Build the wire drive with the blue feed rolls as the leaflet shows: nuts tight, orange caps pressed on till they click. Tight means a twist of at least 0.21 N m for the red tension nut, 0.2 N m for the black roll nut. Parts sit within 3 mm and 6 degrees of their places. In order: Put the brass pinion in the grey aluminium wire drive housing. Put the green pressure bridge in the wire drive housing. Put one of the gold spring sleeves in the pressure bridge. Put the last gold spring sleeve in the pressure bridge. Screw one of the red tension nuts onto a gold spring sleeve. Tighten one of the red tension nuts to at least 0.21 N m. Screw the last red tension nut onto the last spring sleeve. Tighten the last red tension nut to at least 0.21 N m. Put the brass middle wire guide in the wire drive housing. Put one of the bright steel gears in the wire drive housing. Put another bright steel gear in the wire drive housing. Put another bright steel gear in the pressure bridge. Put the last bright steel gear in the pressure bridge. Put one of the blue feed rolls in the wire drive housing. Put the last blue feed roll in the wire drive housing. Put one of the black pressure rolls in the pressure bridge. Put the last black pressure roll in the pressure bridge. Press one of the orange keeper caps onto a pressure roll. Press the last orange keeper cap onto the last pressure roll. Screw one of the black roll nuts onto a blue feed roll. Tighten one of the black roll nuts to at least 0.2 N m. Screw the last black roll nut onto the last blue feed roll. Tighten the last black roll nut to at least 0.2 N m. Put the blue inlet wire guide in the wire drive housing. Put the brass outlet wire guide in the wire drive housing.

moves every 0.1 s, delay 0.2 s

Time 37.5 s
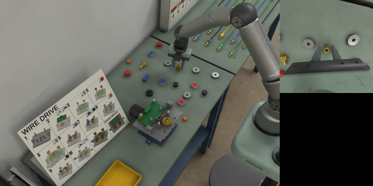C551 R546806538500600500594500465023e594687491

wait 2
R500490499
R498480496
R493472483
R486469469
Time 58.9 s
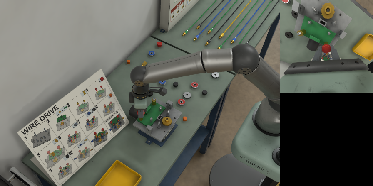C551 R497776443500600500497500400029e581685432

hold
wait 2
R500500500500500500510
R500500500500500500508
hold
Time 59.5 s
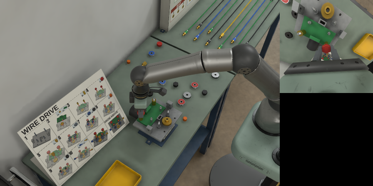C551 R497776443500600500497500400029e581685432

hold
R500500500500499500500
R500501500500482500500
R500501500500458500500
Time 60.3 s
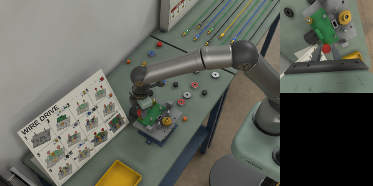C551 R497776442500600500558500418037e581684436

R500500499500442500500
R500500500500442500500
R500500500500442500500
R500500500500442500500
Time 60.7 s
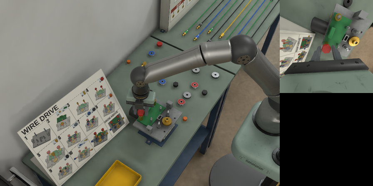C551 R497776442500600500600500494037e581684442

R500500500500442500500
R500500500500442499500
R500500500500441499500
R500500500500442500500
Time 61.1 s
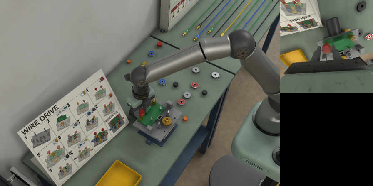C551 R497776443500600500567500574037e581683448

R501500500500442500500
R500500500500442499500
R500500500500442499500
R500500500499442500500
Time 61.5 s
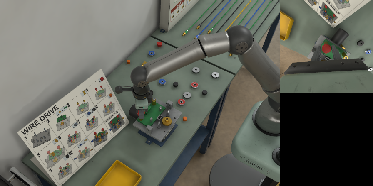C551 R497776442500600500483500599037e581684454

R500500500499442500500
R500500500500442500500
R500500499500442500500
R500500500500442500500
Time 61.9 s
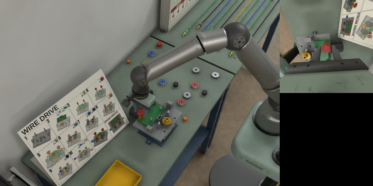C551 R497776443500600500413500549037e580686461

R500500500500442500500
R500500500500442500500
R500500500500441500500e497509519
R500500500500442500500
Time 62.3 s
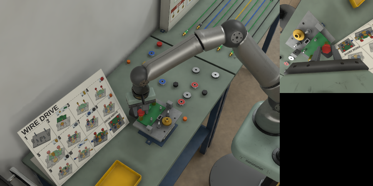C551 R497776442500600500407500462037e579688467

R500500500500442500500
R500500499500442500464
R500500500500460500500
R500500500499484500500
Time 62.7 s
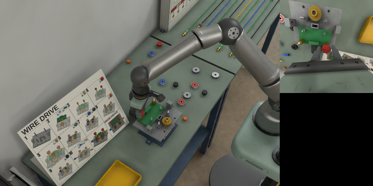C551 R497775442500600500472500404037e578692475

hold
hold
R500500500500518500500
R500500500500542500500
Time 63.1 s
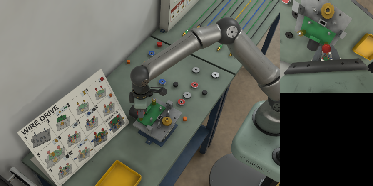C551 R497775443500600500497500400030e578694478

R500500500500555500500
R500500500500558500500
R500500500500558500500
R500500500500558500500
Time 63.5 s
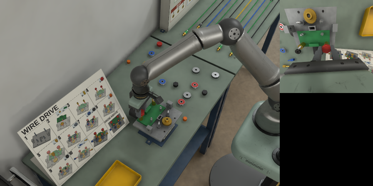C551 R497775442500600500438500422030e578691473

R500500500500559500500
R500500500500558500500
R500500500500558500500
R500500500501558500500
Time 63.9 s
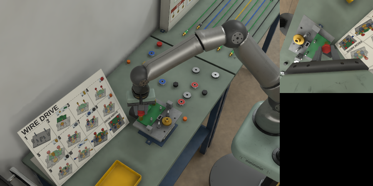C551 R497776442500600500400500500030e579688466

R500500500501558500500
R500500500500559500500
R500500500500558500500
R501500500500558500500
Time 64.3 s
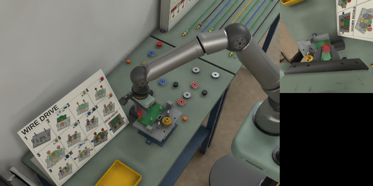C551 R497776442500600500438500578030e580685459

R501500500500559500500
R501500500500558500500
R501500500500558500500
R501500500500558500500
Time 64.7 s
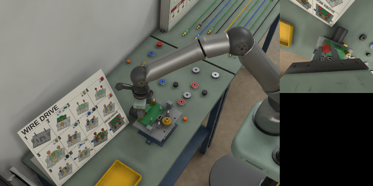C551 R497776443500600500523500597030e581684452

R501500500500558500500
R500500499500558500500
R500500499500558500500
R500500499500559500500e500500490
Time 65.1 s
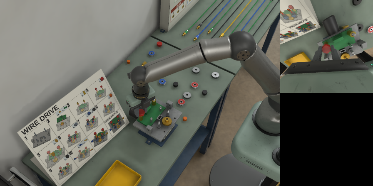C551 R497776443500600500590500544030e581683446

R500500499500559500500
R500500499500558500500
R500500499500558500500
R500500499500558500500
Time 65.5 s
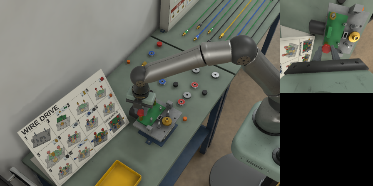C551 R497776443500600500590500456030e581684441

R500500499500558500500
R500500499500558500500
R500500499500540500500
R500500500500516501500
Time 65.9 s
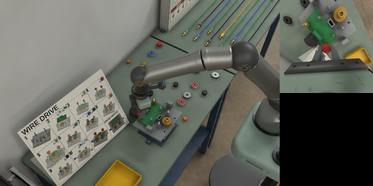C551 R497776443500600500522500402030e581684434

hold
R500500500500500500500
hold
R500500500500500500510
R500500500500500500507
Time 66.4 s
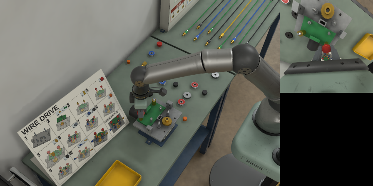C551 R497776443500600500497500400030e581685432

R500500500500499500500
R500500500500482500500
R500500500500458500500
R500500500500445499500
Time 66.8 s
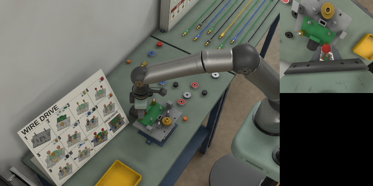C551 R497776442500600500501500400037e581685432

R500500500500442499500
R500500500500442500500
R500500500499442500500
R500500500499442500500
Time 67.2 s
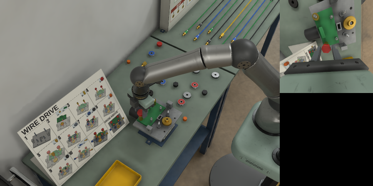C551 R497776442500600500574500433037e581684437

R500500500500442500500
R500500500500442500500
R500500500500442500500
R500500500500441500500
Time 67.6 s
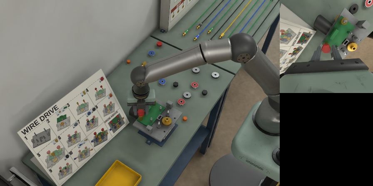C551 R497776442500600500600500505037e581683443

R500500500500441500500
R500500500500442500500
R500500500500442500500
R500500500500442500500
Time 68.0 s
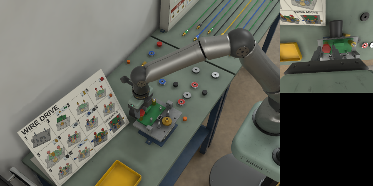C551 R497776443500600500549500587037e581683449

R500500500500442499500
R500500500500442499500
R500501500500442500500
R500501500500442500500
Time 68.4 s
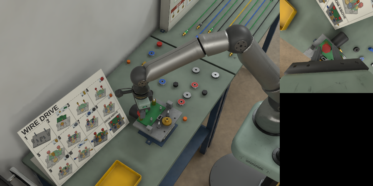C551 R497776442500600500462500592037e581684456

R500500500500442500500
R500500500500442500500
R501500500500441500500
R500500500500442500500
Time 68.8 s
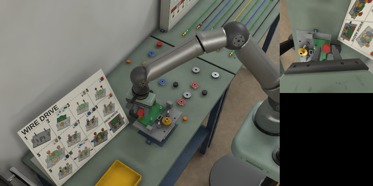C551 R497776443500600500404500528037e580686462

R499500500500442500500
R500500500500442500500
R500500500500442500500
R500501500500442500500
